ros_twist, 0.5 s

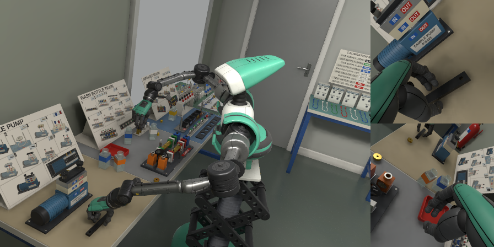R 502 -63 162, 1 -1 -100, 31 95 -1, 14, tips 15 33 124, 24 61 125, 7 61 125, -10 40 66, -21 40 59. L 495 484 15, 1 1 -100, -96 27 -1, 27, tips 15 -26 124, 24 -68 125, 6 -68 125, -10 -40 66, -21 -39 60. Base. Camera 192 1348 882, 6 -91 -42, -98 -14 17

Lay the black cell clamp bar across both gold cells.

right_twist: {linear: {x: 0.000, y: 0.000, z: 0.000}, angular: {x: 0.00, y: 0.00, z: 0.00}}
right_gripper: {position: 0.014}
right_thumb: {thumb_x: 0.000, thumb_y: 0.000, thumb_z: 0.000}
right_index: {index_x: 0.000, index_y: 0.000, index_z: 0.000}
right_middle: {middle_x: 0.000, middle_y: 0.000, middle_z: 0.000}
right_ring: {ring_x: 0.000, ring_y: 0.000, ring_z: 0.000}
right_little: {little_x: 0.000, little_y: 0.000, little_z: 0.000}
left_twist: {linear: {x: -0.003, y: 0.000, z: 0.001}, angular: {x: 0.00, y: 0.00, z: 0.00}}
left_gripper: {position: 0.000}
left_thumb: {thumb_x: 0.004, thumb_y: -0.040, thumb_z: -0.012}
left_index: {index_x: -0.003, index_y: 0.020, index_z: -0.005}
left_middle: {middle_x: 0.000, middle_y: 0.020, middle_z: -0.007}
left_ring: {ring_x: 0.000, ring_y: 0.000, ring_z: -0.006}
left_little: {little_x: -0.001, little_y: 0.000, little_z: -0.005}
cmd_vel: {linear: {x: 0.000, y: 0.000}, angular: {z: 0.000}}
